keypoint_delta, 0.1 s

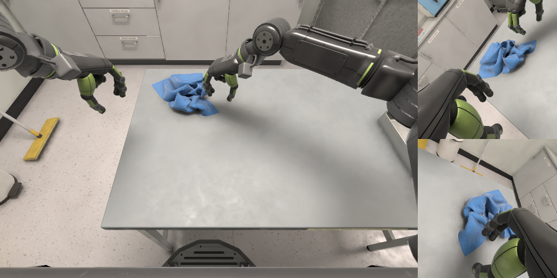R 35 427 464, -1 100 0, -89 -1 45, 46, tips 15 16 125, 24 77 125, 6 77 125, -10 40 66, -21 39 60. L -232 337 348, 0 100 0, -43 0 -90, 45, tips 15 -17 124, 24 -77 125, 7 -77 125, -10 -40 66, -22 -40 59. Base. Head 0 55. Camera 1327, 0 82 57, 100 0 0

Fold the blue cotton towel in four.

R482518508504501505491500499t499500499i500500500m500501500r500500500l500500500 L500500500502500504498500496t500500500i500500500m500500500r500500500l500500500 B500500500
